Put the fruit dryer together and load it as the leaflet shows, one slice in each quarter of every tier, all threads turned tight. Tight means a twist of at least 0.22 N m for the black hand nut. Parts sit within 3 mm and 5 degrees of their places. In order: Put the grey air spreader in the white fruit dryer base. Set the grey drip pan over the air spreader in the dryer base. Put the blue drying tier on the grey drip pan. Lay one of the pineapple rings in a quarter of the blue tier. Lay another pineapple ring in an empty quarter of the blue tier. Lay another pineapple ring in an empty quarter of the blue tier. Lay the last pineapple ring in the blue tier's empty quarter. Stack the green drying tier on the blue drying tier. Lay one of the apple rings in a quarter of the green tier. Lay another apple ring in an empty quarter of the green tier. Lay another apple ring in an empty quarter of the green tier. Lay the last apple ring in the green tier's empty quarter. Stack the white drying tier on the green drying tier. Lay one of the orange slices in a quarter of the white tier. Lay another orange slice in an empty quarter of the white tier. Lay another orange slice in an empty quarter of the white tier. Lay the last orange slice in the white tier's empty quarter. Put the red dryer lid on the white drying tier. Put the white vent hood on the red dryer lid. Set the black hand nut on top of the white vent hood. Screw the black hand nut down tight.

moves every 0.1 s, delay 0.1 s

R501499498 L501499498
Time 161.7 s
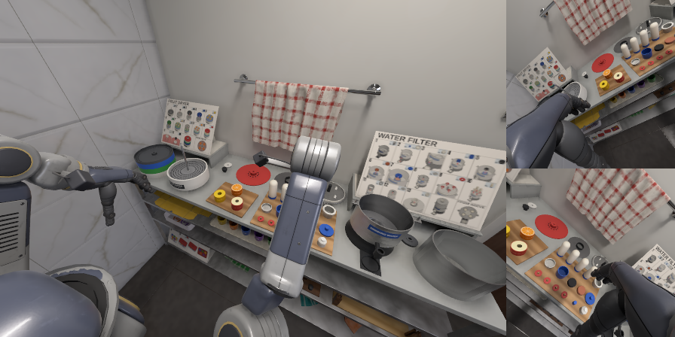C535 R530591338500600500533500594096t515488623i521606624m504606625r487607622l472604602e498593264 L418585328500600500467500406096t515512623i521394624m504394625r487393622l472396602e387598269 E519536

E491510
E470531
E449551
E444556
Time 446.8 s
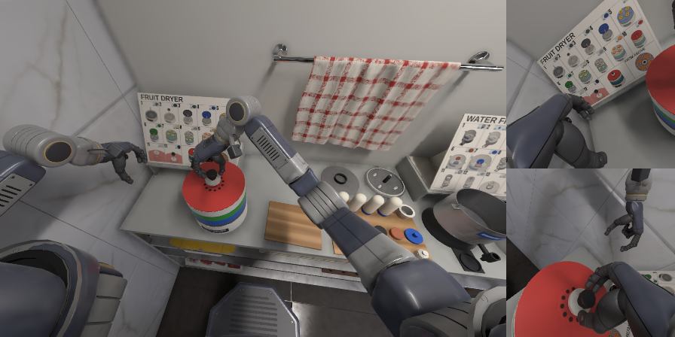C550 R465609337500600500402500482039t515520625i524574625m506573625r490540566l478539559e541597301 L404607338500600500497500400068t515495624i524412625m506411625r490460566l479461559e372565240 E505550

R501498499500452500500
R501499499500465500500
R501499498500485501500
hold
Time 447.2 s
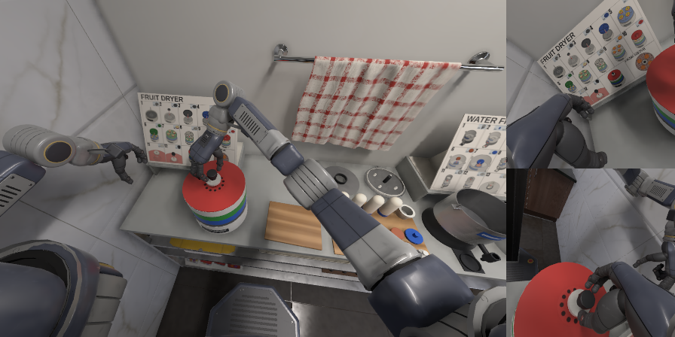C550 R465609337500600499429499430039t515520625i524574625m506573625r490540566l478539559e531581305 L404607338500600500497500400068t515495624i524412625m506411625r490460566l479461559e373565240 E505550

Rt500501500i500499500
Rt500506500i500495500m500496501
hold
R500500499t500505500i500495500m500495500
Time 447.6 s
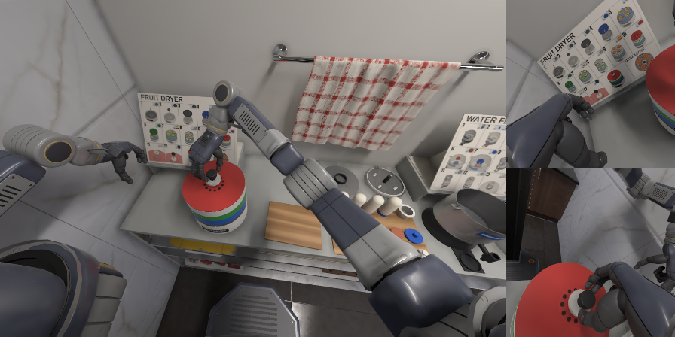C550 R465609337499600499429499430033t515523625i524571625m506571626r490540566l478539559e530581305 L404607338500600500497500400068t515495624i524412625m506411625r490460566l479461559e372565240 E505550

Rt500501500i500499500m500499500
Rt500505499i499498500m500497499r500500499
Rt500510498i499496499m500496499r500500497l501500497
Rt500511497i499495499m500495498
Rr500500497
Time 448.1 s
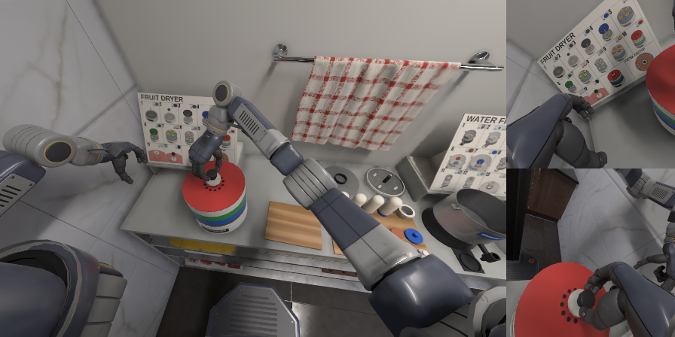C550 R465609337499600499429499430027t515526624i524569626m506569625r490540564l479539558e530581305 L404607338500600500497500400068t515495624i524412625m506411625r490460566l479461559e372565240 E505550

Rt501511497i499493498m500493498r500500497l501501498
Rl501501498
Rr500500497l500500498
Rr500500497l500500498
hold
R501499499500512500500r500501497l500501498
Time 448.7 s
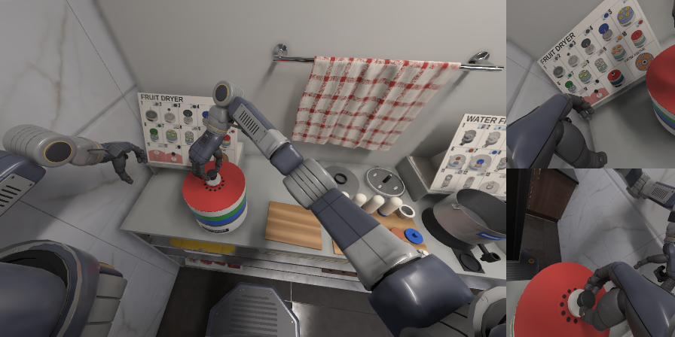C550 R465609337499600499429499430026t515526624i524568625m506568625r490540559l479540554e530581305 L404607338500600500497500400068t515495624i524412625m506411625r490460566l479461559e372565240 E505550

R501500499500532499500
R502500499501545500500e530537492
R502500499501549500500t500512497m499495498r500501499l500501499
R501500499500549500500
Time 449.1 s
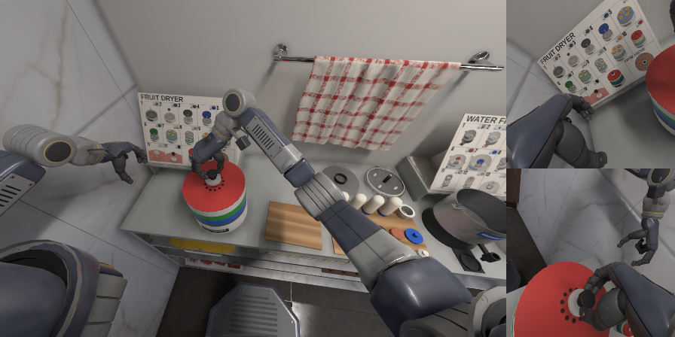C550 R465609337500600500404500473026t515527624i524568625m507568625r490541557l479541552e538591303 L404607338500600500497500400068t515495624i524412625m506411625r490460566l479461559e372565240 E505550

R501500499500549500500
R501499499500550500500r499501499
R501499500500550500500
R501499500500550500500
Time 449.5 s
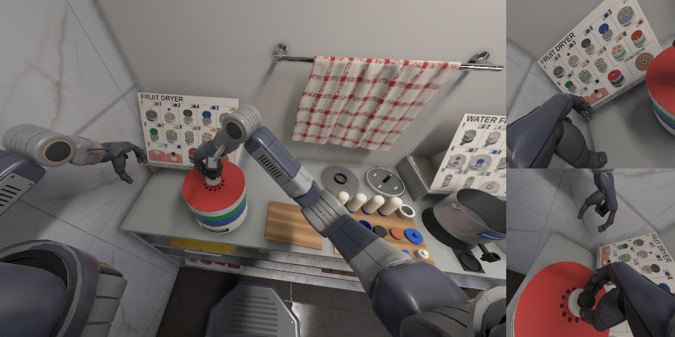C550 R465609337500600500411500546026t515527624i524568625m506568625r490542556l478542551e544602298 L404607338500600500497500400068t515495624i524412625m506411625r490460566l479461559e372565240 E505550

R501499500500550500500
R501499500500550500500
R501499500501550500500
R502499500501550499500
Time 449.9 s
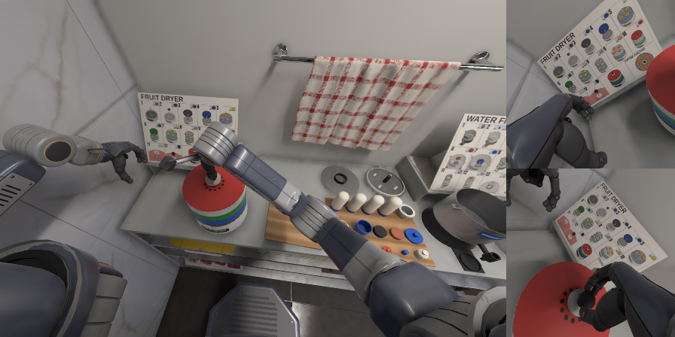C550 R465609337500600499468500595026t515526624i524567625m506568625r490542556l478542551e537604295 L404607338500600500497500400068t515495624i524412625m506411625r490460566l479461559e372565240 E505550

R502499500500550499500
R502499500501538500500t500506499i500497500m500497500
R502499500501518500500t500501500i500501500m500501500e488490501
Rt500499500i500502500m500502500
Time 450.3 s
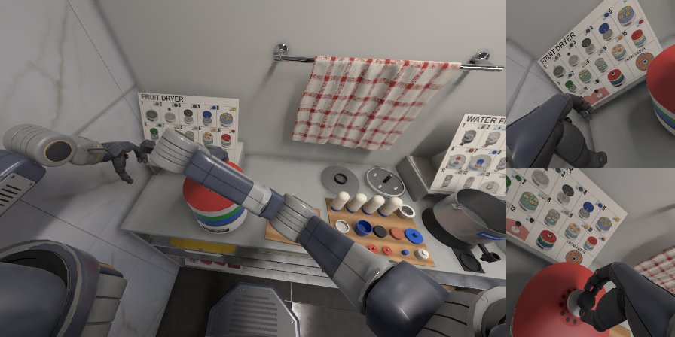C550 R465609337500600501529500596027t514525624i524567625m506568625r490542556l478542551e523599293 L405607338500600500497500400068t515495624i524412625m506411625r490460566l479461559e373565240 E505550

Rt501498500i500503500m500503500
Rt500497500i500504500m500504500
Rm500504500
Ri500502500
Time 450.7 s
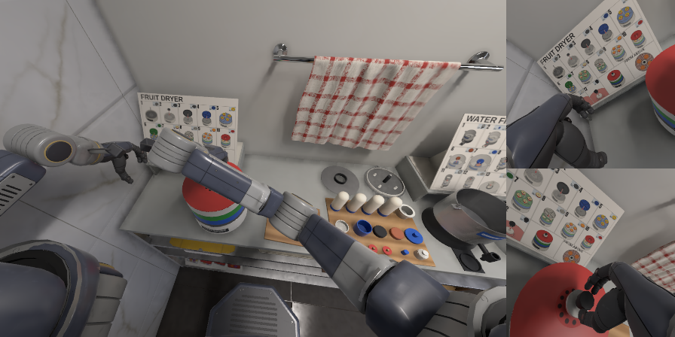C550 R465609337500600500530500595034t515522625i524571625m506571625r490542556l478542551e522598294 L404607338500600500497500400068t515495624i524412625m506411625r490460566l479461559e372565240 E505550

R501499498500500500500
R501499498t500499500i500501500r500500503l500499501
Rr500499504l501498505
R501500499500489500500i500501500r500498507l500499504
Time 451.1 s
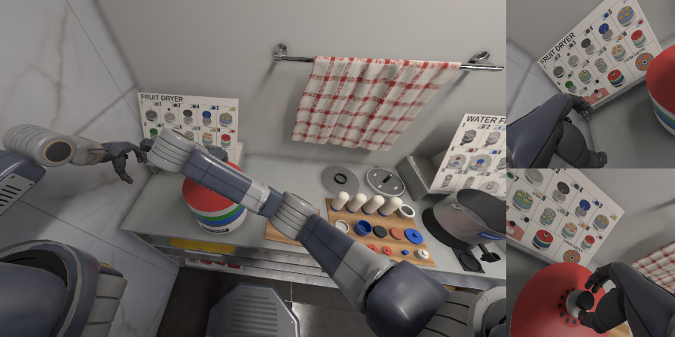C550 R465609337500600500530500595037t515521625i524572625m506573625r490542558l478541552e522598294 L404607338500600500497500400068t515495624i524412625m506411625r490460566l479461559e373565240 E505550

R501500499500468500500i500501500r500500504l500499503
R502500499500455500500m501501500r500500503l500500502
R502499499500451501500r500500502
R501499499500450501500r500500502l501500502
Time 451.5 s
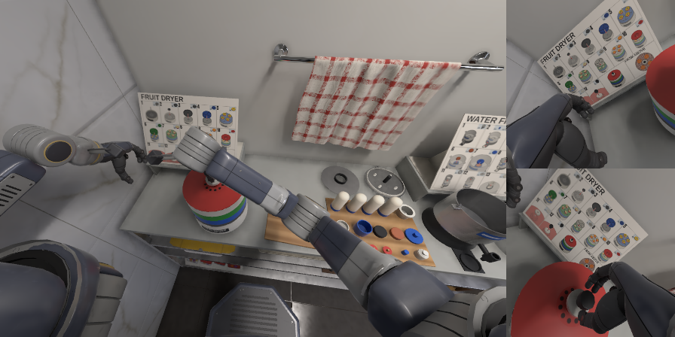C550 R465609337501600500481500598038t515520625i524573625m506574625r490541563l478540556e531602295 L405607338500600500497500400068t515495624i524412625m506411625r490460566l479461559e373565240 E505550

R501499498500450500500r500500502
R500499498500450500500l500500502
R500499499499450501500r500499501
R501499500499451501500r500499501
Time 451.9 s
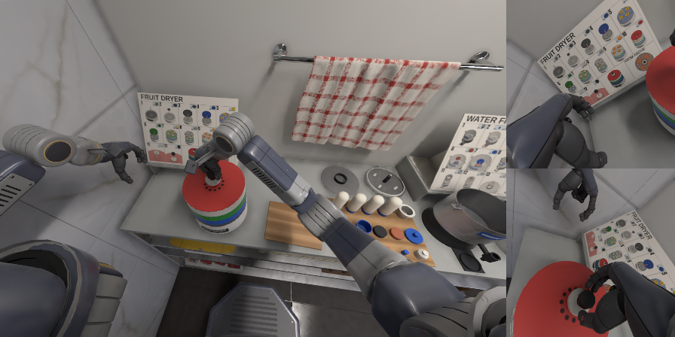C550 R465609337501600500413501550039t515520625i524573625m507574625r490541565l478540559e543603297 L404607338500600500497500400068t515495624i524412625m506411625r490460566l479461559e372565240 E505550

R502499500500451501500l501499501
R501499499500450501500
R501499499499450501500
R501499499499451501500
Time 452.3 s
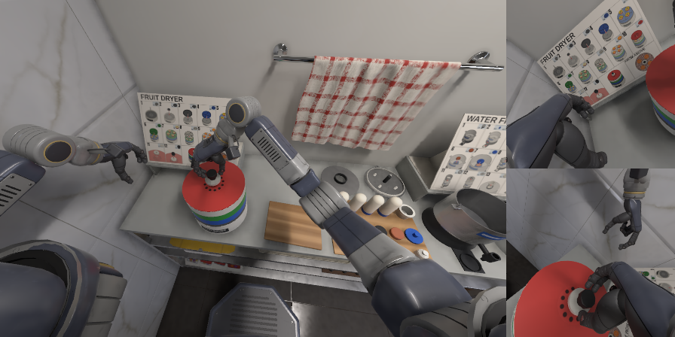C550 R465609337500600500403500476039t515520625i524573625m507574625r490540566l479539560e540594302 L404607338500600500497500400068t515495624i524412625m506411625r490460566l479461559e372565240 E505550

R501499499500452501500
R501498498500462501500
R501498498500481500500
hold
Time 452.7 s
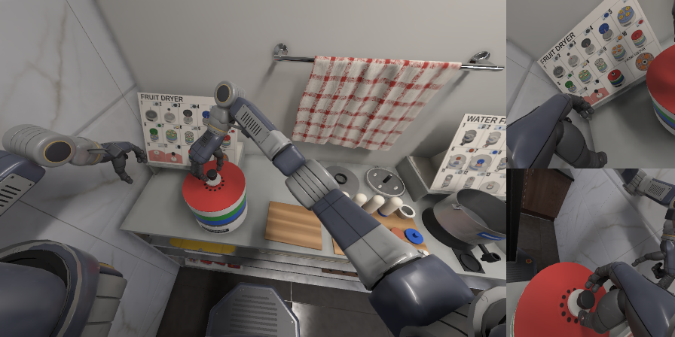C550 R465608337500600499428499431039t515520625i524573625m507574625r490540566l479539560e532582305 L404607338500600500497500400068t515495624i524412625m506411625r490460566l479461559e373565240 E505550

hold
R502500499t500506500i500496500m500495500
hold
Ri500496500m500495500
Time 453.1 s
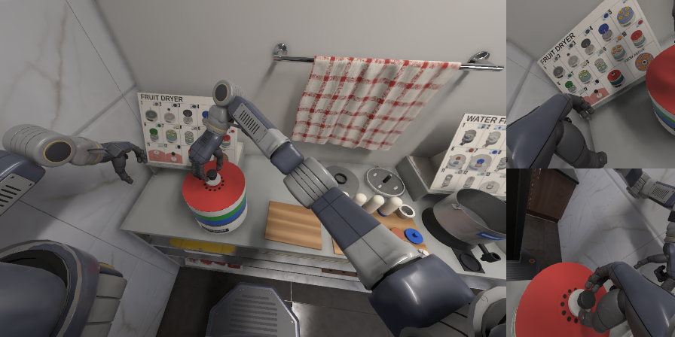C550 R465609337500600499428500430034t515523625i524572625m507572625r490540566l479539560e530581306 L404607338500600500497500400068t515495624i524412625m506411625r490460566l479461559e372565240 E505550

Rt500504500i500496500m500498500
Rt501500500i500496500m500501500
R501500499t501504499i499499500m500498499
Rt501508498i499498499m499496499r500500498l500501498
Rt500507498i499499499m499497499r500500497l501500497
R501500499501509500500t500507498i500497499m500497499l501500497
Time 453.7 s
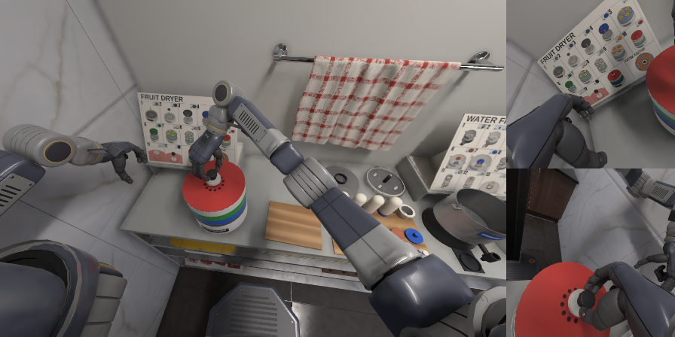C550 R465609337500600499428500430028t515526624i524569625m507569625r490540566l479539559e530581306 L404607338500600500497500400068t515495624i524412625m506411625r490460566l479461559e372565240 E505550

R501500499501527500500r500500497l501500497e523525497
R501500498500542500500r500500497
R502499498500548501500t501507498m500497499l500500498
R501499499500550501500t501509498i499496499m500496499r500500497l500500498
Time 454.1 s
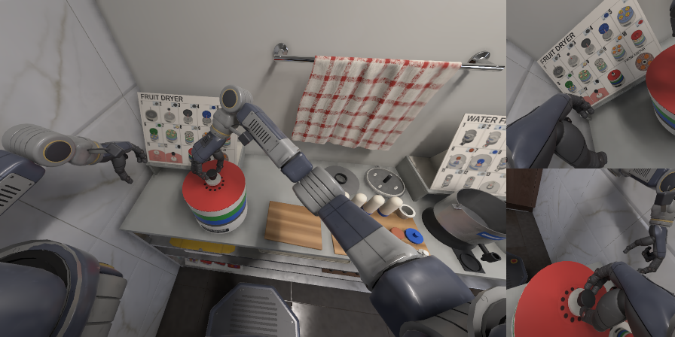C550 R465609337501600500408501460027t514527624i524569625m507569625r490540562l479539555e539590304 L404606338500600500497500400068t515495624i524412625m506411625r490460566l479461559e372565240 E505550

R500499499500550500500t502509498i499495499m499495499l500500498
R500499499500550500500t501510498r500501497l500501498
R501499499500550500500l500501498
R501499499500549500500m500496499r500501498
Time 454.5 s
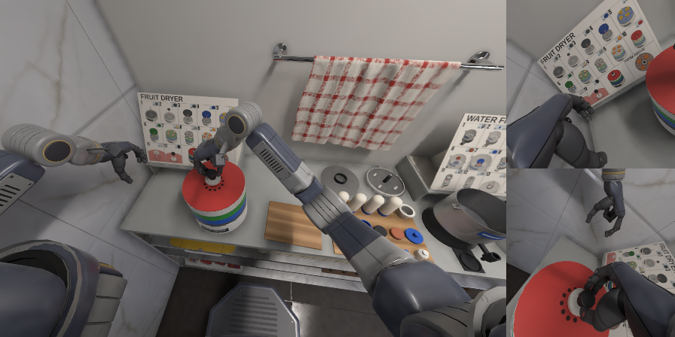C550 R465609337500600500406500535027t515527624i524568625m506568625r490540559l479540553e544602298 L404606338500600500497500400068t515495624i524412625m506411625r490460566l479461559e372565240 E505550

R500499499500549500500
R501499500500550500500r500501499l500501499
R501499500500550500500
R501499500500550499500
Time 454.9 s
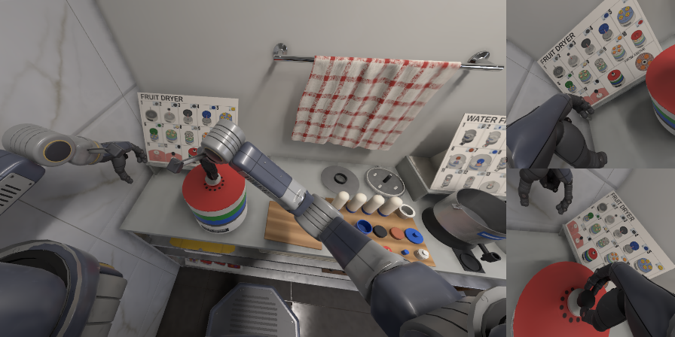C550 R465609337499600500455500589026t514527624i524568625m506568625r490541557l478541552e538604296 L404606338500600500497500400068t515495624i524412625m506411625r490460566l479461559e372565240 E505550

R501499500500550499500t502511498r499501499e463481499
R501499500500543499500t501507499i499498500m500498500r500501500
R502499500501523499500t501501500i500499500m500499500r501500500
R502499500500507499500t501499500i500502500m500501500r500499500
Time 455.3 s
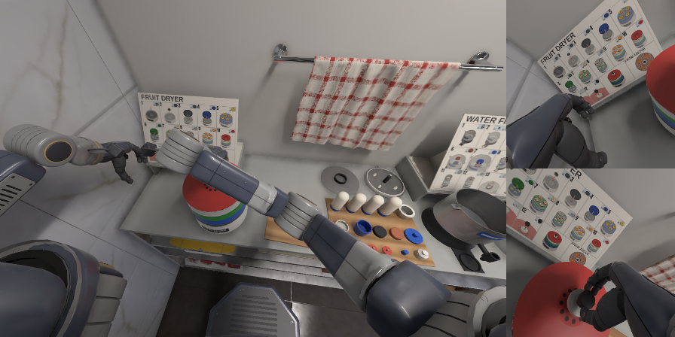C550 R465609337499600500524500597027t513526624i524568625m506568625r490542556l478541551e524598295 L404607338500600500497500400068t515495624i524412625m506411625r490460566l479461559e373565240 E505550

R502500500t501498500i500503500m500503500
Rt501498500i500505500m500505500
Rt501498500i500503500
hold
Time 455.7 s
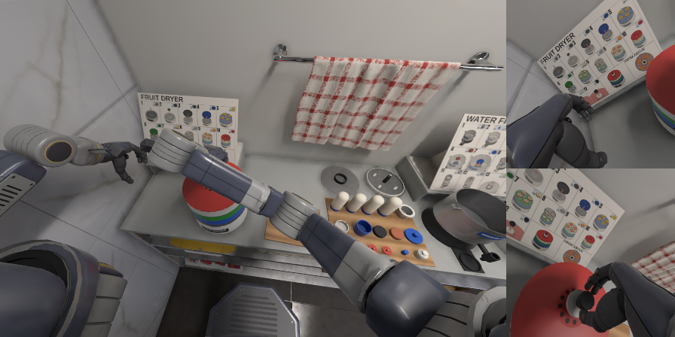C550 R465609337500600500530500595033t513523625i524571625m506571625r490541556l478541551e522597294 L404607338500600500497500400068t515495624i524412625m506411625r490460566l479461559e372565240 E505550

hold
Rt500498500r500500502l500499501
Ri500501500m500501500r500500504
R501499498500492500500t501499500r500501505l501498505
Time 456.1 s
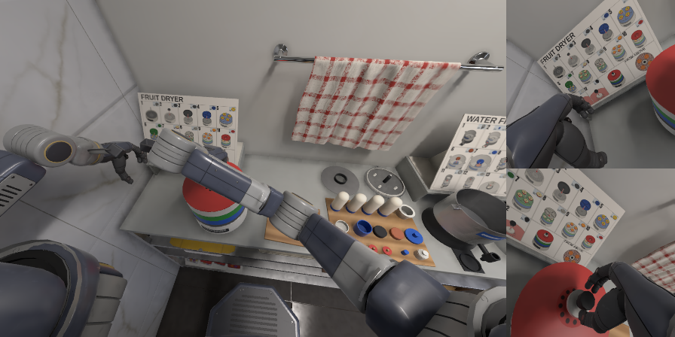C550 R465609337500600500530500595037t514521625i524572625m506573625r490541557l478541552e523597294 L404607338500600500497500400068t515495624i524412625m506411625r490460566l479461559e373565240 E505550

R501499499500473500500r500499506
R502500499500457500500
R502500499500451501500i500501500r500499503l500500502
R501499498500450501500r500500502l500500502e534509504
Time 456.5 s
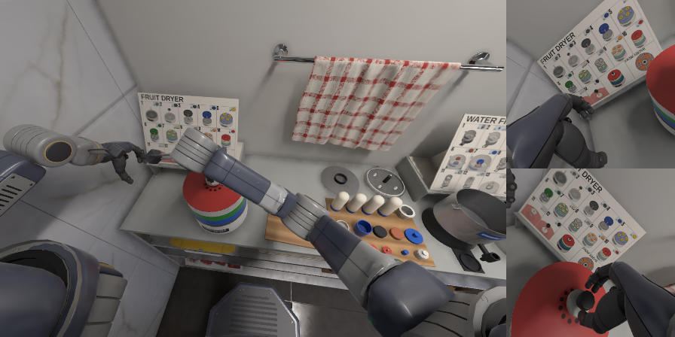C550 R465609337501600500484500599038t515520625i524573625m506574625r490540564l479539556e530601295 L405607338500600500497500400068t515495624i524412625m506411625r490460566l479461559e373565240 E505550

R501499498500450501500r500500502
R501499499500450500500l500500502
R501499499500450500500
R501499499499451501500
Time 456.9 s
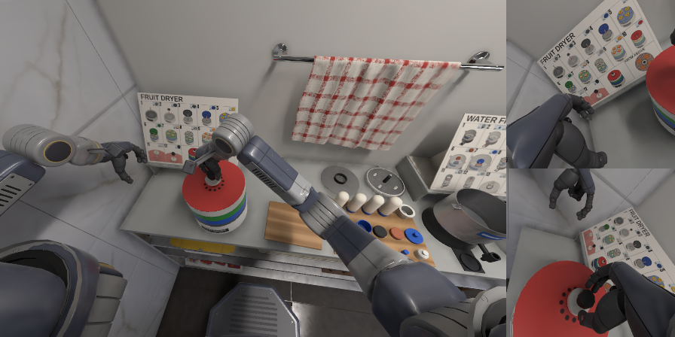C550 R465609337501600501421501561039t515520625i524574625m506574625r490540566l478539558e543603297 L404607338500600500497500400068t515495624i524412625m506411625r490460566l479461559e372565240 E505550

R501499499499451501500
R501499500499450501500
R500499499499450501500
R501499499500451501500
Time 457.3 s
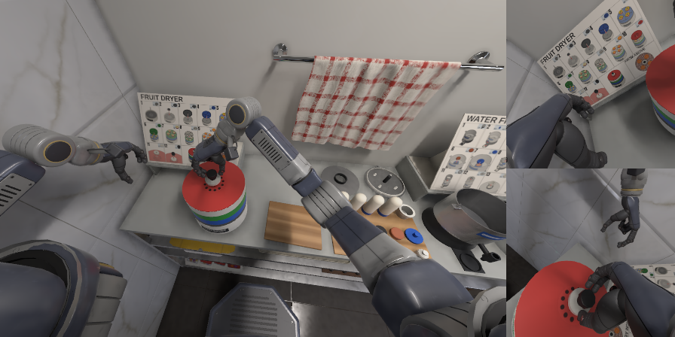C550 R465609337501600500401501490039t515520625i524574625m506574625r490540566l478539559e543597301 L404607338500600500497500400068t515495624i524412625m506411625r490460566l479461559e372565240 E505550

R501499499500452501500
R501499498500458501500
R501498498500476501500
hold
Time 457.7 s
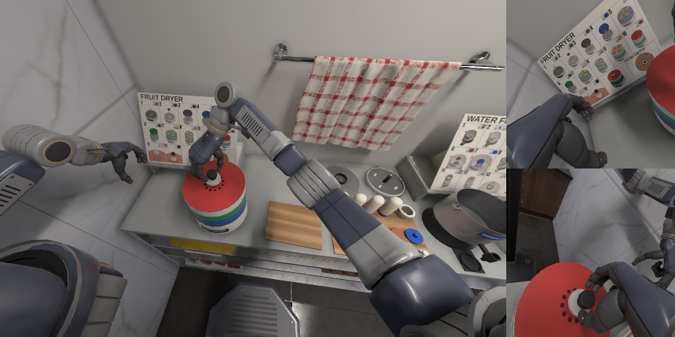C550 R465609337500600499427499431039t515520625i524574625m506574625r490540566l478539559e533582306 L404607338500600500497500400068t515495624i524412625m506411625r490460566l479461559e373565240 E505550

hold
R502500499t500506500i500496500m500495500
hold
Ri500496500m500495500
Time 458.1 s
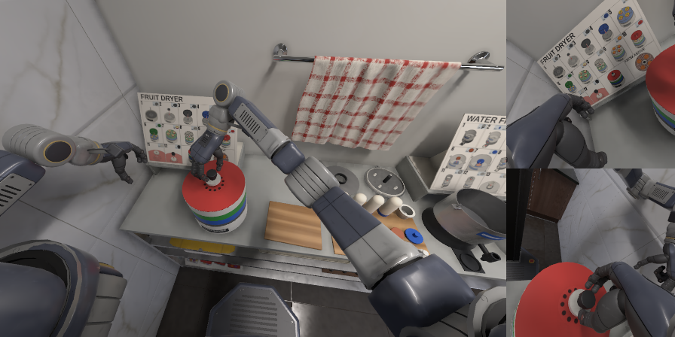C550 R465609337499600499429499430034t515523625i524572625m506571625r490540566l478539559e531580306 L404607338500600500497500400068t515495624i524412625m506411625r490460566l479461559e372565240 E505550

Rt500504500i500496500m500495500
R501500499t500500499m500500499
Ri500496501m500501500
Rt500505499i499500500m500497499
Rt501510498i499498499m500494499r500500498l501500498
Rm500495499r500500497
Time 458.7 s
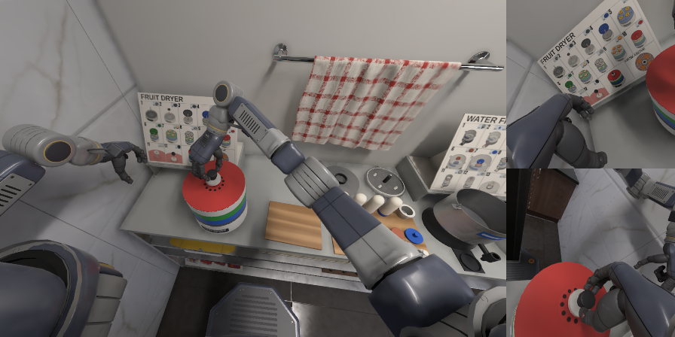C550 R465609337499600499429499430028t515526624i524569626m506569625r490540566l478539559e531580306 L404607338500600500497500400068t515495624i524412625m506411625r490460566l479461559e372565240 E505550

Ri500497499l501501497
Ri500496499r500500497
Rr500500497l500500498
Rm500495498r500500497l500500498
R501499498501506500500r500500497l500500498
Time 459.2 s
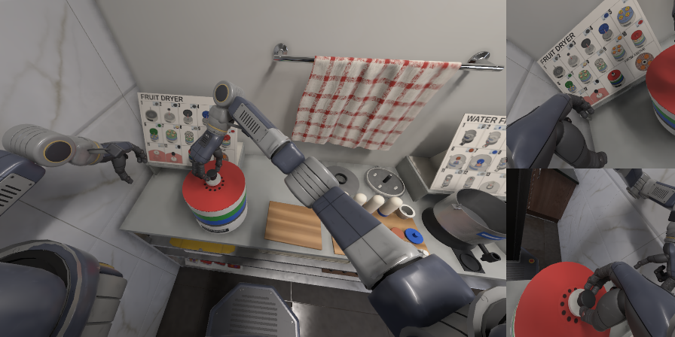C550 R465609337500600499429499430027t515527624i524569625m506569625r490540561l479540555e531580306 L404607338500600500497500400068t515495624i524412625m506411625r490460566l479461559e372565240 E505550

R501500498501524500500i499496499r500500497l500501498
R501500499500540500500t500509498l500501498
R502499499500547500500r500501498l500501498e528533490
R501499499500550500500t500510498i499496499m500494499
